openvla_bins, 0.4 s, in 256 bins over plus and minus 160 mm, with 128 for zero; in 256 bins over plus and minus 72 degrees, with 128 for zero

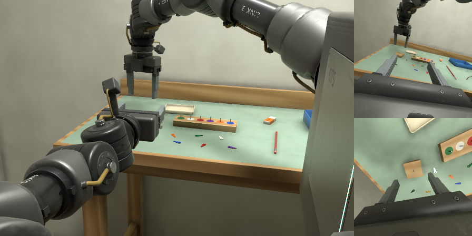R -111 -80 1078, -3 95 32, 91 16 -38, 76. L -78 -18 736, 16 -32 93, 99 8 -15, 80. Camera 1193, 3 -95 -32

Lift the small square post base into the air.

127 152 136 128 128 128 176 127 151 136 128 128 128 185
